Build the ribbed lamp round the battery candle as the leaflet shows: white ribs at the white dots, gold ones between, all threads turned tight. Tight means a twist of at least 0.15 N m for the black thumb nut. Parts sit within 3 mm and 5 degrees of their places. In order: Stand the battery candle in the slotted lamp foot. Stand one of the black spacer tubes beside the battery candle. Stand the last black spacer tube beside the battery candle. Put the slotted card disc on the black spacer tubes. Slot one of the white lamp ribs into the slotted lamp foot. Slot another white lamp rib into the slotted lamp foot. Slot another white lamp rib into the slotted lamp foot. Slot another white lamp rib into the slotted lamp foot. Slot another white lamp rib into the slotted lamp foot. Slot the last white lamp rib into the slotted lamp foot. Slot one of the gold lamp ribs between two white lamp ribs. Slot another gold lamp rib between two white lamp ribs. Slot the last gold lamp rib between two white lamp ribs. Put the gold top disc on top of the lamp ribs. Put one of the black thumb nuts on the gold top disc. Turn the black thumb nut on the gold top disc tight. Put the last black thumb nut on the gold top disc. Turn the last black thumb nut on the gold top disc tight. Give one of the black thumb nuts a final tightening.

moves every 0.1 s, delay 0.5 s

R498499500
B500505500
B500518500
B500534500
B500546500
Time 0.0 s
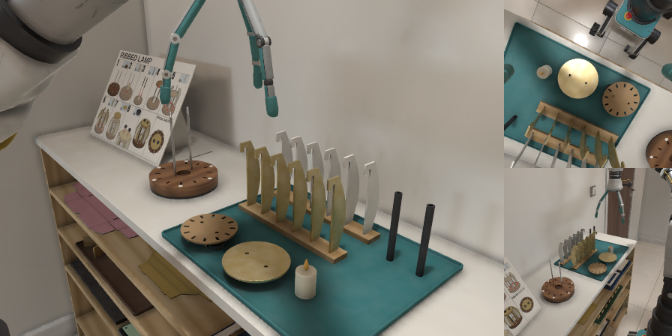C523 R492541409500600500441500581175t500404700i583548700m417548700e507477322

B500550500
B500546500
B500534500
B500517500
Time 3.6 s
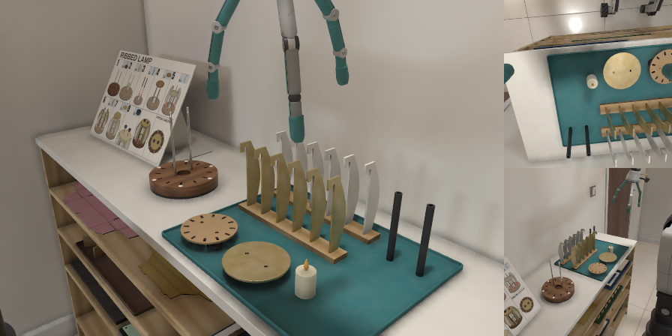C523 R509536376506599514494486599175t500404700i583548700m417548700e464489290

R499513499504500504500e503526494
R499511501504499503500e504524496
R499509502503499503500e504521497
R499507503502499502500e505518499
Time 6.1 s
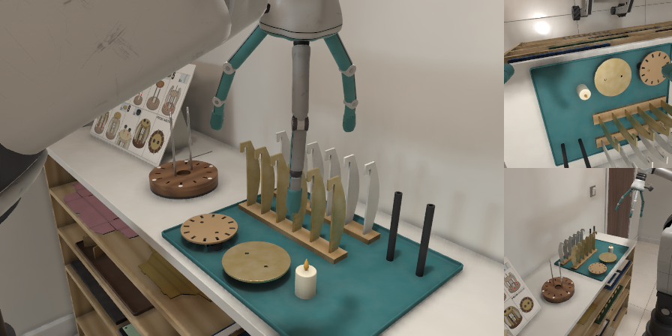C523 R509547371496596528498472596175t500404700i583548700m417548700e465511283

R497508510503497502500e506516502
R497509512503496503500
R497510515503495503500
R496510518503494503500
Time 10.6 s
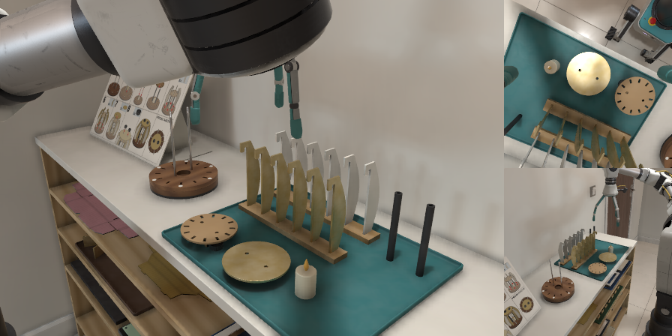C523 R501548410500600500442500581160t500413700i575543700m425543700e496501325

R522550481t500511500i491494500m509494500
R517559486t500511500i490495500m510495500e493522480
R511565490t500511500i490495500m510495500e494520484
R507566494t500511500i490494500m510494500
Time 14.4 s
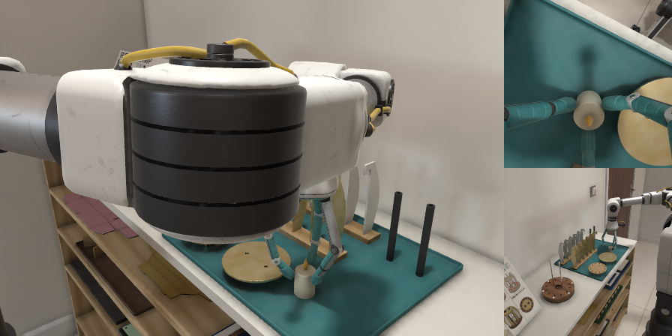C523 R520609396500600500442500581031t500480700i520512700m480512700e493524312

R498485501e499493498
R497476503500499500500
R494469508m514491495
R488465518t500510497i487492495
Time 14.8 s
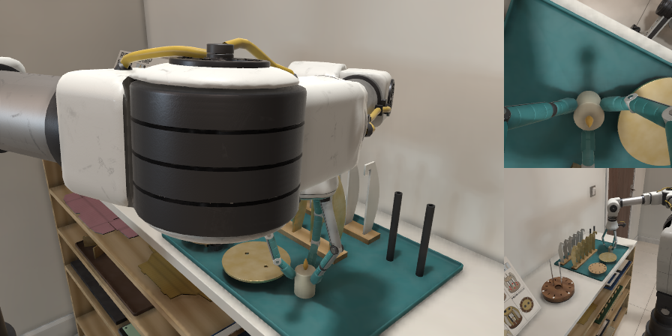C523 R520609396500600500442500581029t500481699i518511699m481512699e493524312

R479463533500498500500
R472464546500497500500i486492495
R465467555499496500500t500511497m515490495
R463470559499496500500
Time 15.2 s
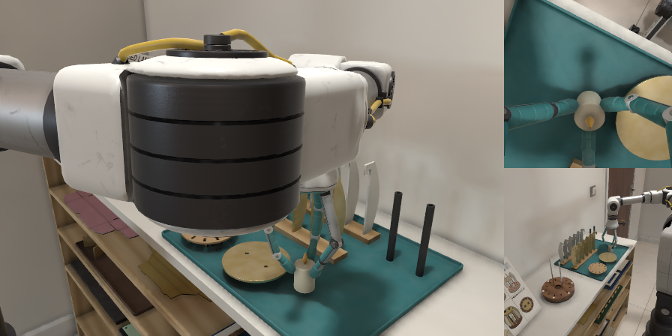C523 R520605396500600500441500581028t500482699i518511699m481512699e493521312

R461472561500496500500i486491495m516490494e517482555
R461472562500496500500i485491495e514480556
R461473562501496500500t500512496m517490494e510479559
R461474562501496500500
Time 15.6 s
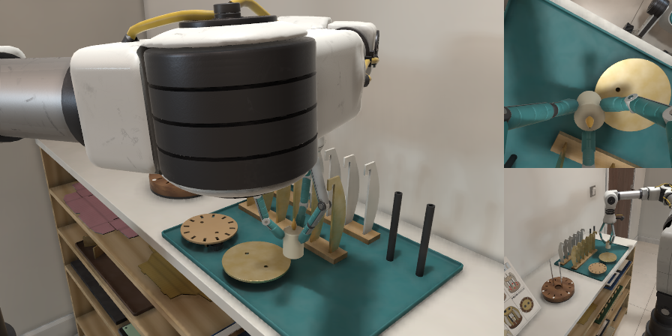C523 R513593407500600500439500580028t500482699i518511699m481512699e498517322

R461474561501496500500i484491494
R461472561500496500500i483491494m517489494
R461473561500496500500t500513496
R461473562500495500500i483490494m518489493
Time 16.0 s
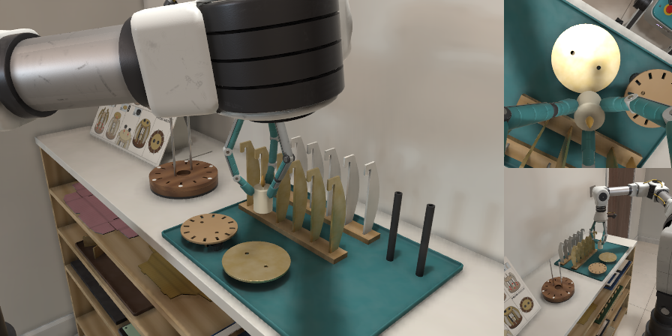C523 R500583428500600499436501577028t500482699i518511699m481511699e503510343

R461474561501495500500
R461474561501496500500
R461473561501496500500e479483560
R461473561501496500500
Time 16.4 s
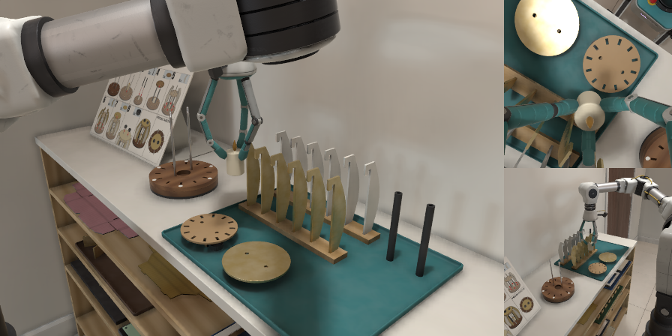C523 R488575449500600499432501573028t500482699i518511699m481512699e504503366

R461474561501496500500
R461475559501497500500
R464477557501497500500
R468482549501497500500
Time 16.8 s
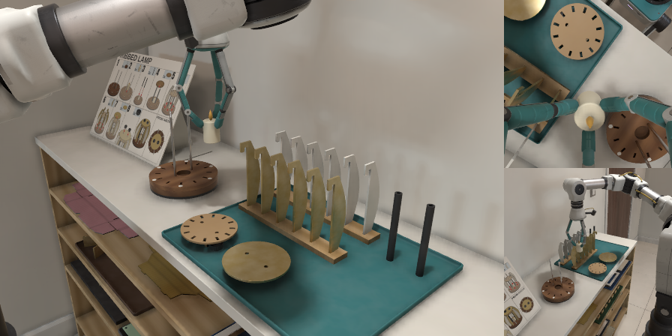C523 R475566470500600499428501570028t500482699i518511699m481512699e498498388

R475489538
R484499524
R491508512
R496512504
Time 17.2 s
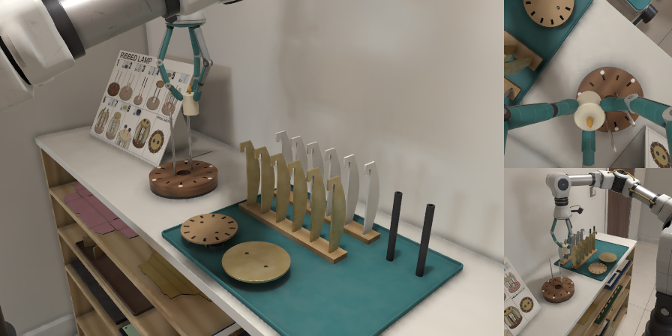C523 R462557491500600499425500567028t500482699i518511699m481512699e487493409

R498509501
hold
hold
hold
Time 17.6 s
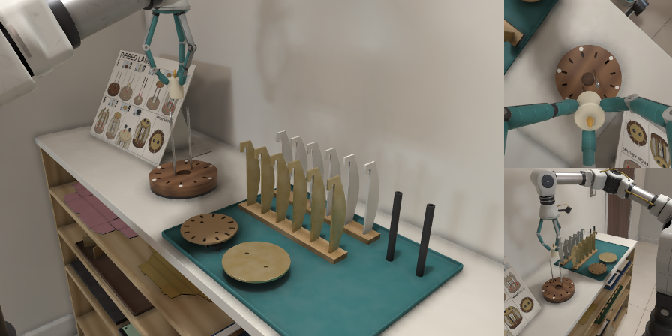C523 R454554503500600500424500565028t500482699i518511699m481512699e480493419

R502506499500501500500
R504515498500502500500
R504528498
R502537499500502500500
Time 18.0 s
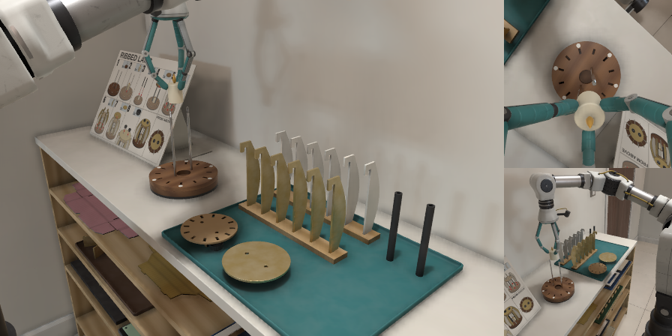C523 R454557504500600500424500565028t500482699i518511699m481512699e480494419

R500545499
R499549500t500512497i482491494
R498551500
R498552500
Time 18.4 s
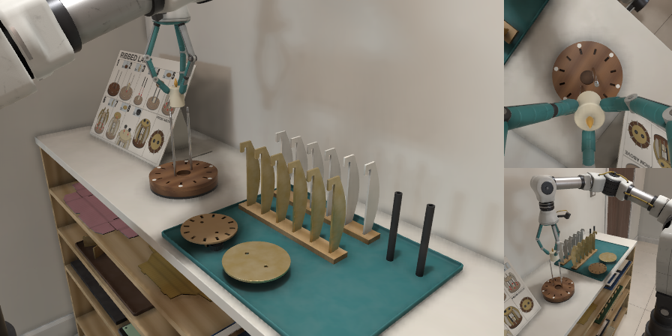C523 R455562503500600500425500566028t500482699i518511699m481512699e482496418

R498551500
R499549500
R499541500
R499531500
